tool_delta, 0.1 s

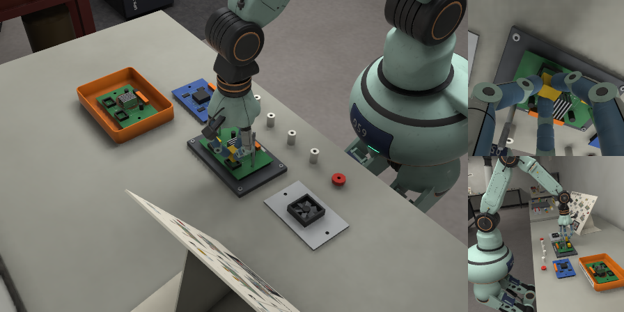R -3 665 690, -1 100 0, -54 0 84, 13, tips 0 -13 146, 13 7 147, -14 7 146. Base. Camera 732, 0 70 71, 100 0 0

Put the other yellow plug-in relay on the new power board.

R500501506500500496488t500503498i490497495m510496495
